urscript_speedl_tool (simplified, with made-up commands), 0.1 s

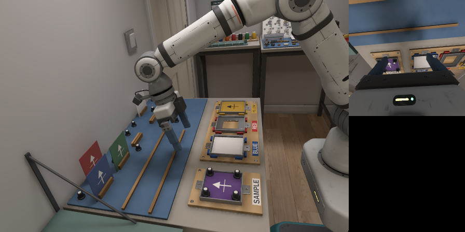R -30 397 596, 27 96 -7, 26 0 97, 107. Base. Camera 506, -7 48 87, 99 13 0

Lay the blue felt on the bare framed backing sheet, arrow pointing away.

speedl(in_tool([0.111, -0.112, -0.068, 0.00, 0.67, 0.01]), a=5)
rq_move(7)
set_base([0.000, 0.000, 0.00])
